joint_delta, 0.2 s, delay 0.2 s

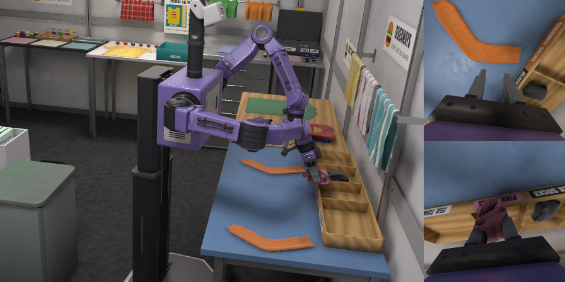R joints 91 21 79 92 -90 -82 94, 570 -7 902, 42 5 -91, -14 99 0, 32. L joints 143 27 24 117 -37 -55 -7, 444 196 932, 0 0 -100, 93 37 0, 38. Torso joints 744. Base. Camera 574 -1768 1709, -22 90 -37, 96 26 6

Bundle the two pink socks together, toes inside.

R479410516314508549372499 L504502501500504495499500 T497 B500500500
